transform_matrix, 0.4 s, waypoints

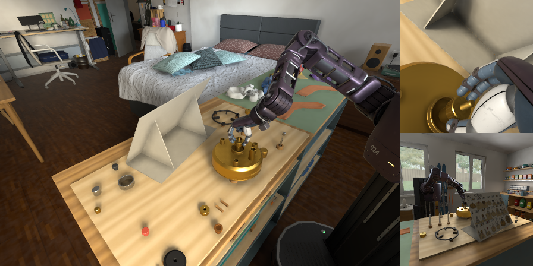R 528 -131 139, 0 0 -100, 84 -55 0, 29, tips 14 19 104, 21 61 105, 5 60 105, -9 35 48, -18 35 43. Base. Camera 675 428 573, -1 -82 -58, -100 2 -1
matrix: 0.549 0.836 0.000 0.528 0.836 -0.549 0.001 -0.131 0.001 0.000 -1.000 0.139; gripper: 0.029; thumb: 0.014 0.019 0.104; index: 0.021 0.061 0.105; middle: 0.005 0.060 0.105; ring: -0.009 0.035 0.048; little: -0.018 0.035 0.043
base: 0.000 0.000 0.000

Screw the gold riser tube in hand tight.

matrix: -0.147 0.989 -0.003 0.528 0.989 0.147 -0.001 -0.132 0.000 -0.004 -1.000 0.139; gripper: 0.031; middle: 0.005 0.061 0.105; ring: -0.008 0.034 0.055; little: -0.017 0.033 0.049
base: 0.000 0.000 0.001
